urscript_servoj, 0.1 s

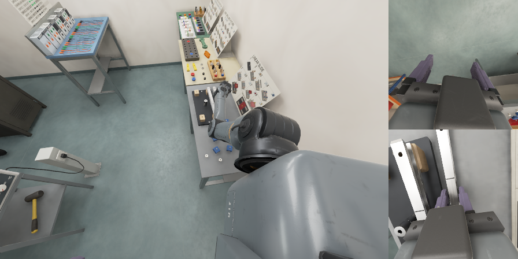R joints 16 23 88 66 20 -67 -40, 148 -835 876, 13 -35 -93, -94 -34 0, 29. L joints 29 -2 14 75 -32 -106 20, 579 275 968, 0 0 -100, 0 -100 0, 94. Torso joints 557. Base. Head -77 60. Camera 175 -65 1673, 11 -49 -87, -98 -22 0
servoj([0.2830, 0.3948, 1.5351, 1.1544, 0.3460, -1.1716, -0.7065]) # right
rq_move(177) # right
servoj([0.5113, -0.0353, 0.2360, 1.3172, -0.5514, -1.8500, 0.3436]) # left
rq_move(0) # left
set_torso([0.557])
set_base([0.000, 0.000, 0.0000])
set_head([-1.3501, 1.0504])

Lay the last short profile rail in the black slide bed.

servoj([0.2830, 0.3948, 1.5350, 1.1537, 0.3461, -1.1707, -0.7063]) # right
rq_move(255) # right
set_head([-1.3486, 1.0506])
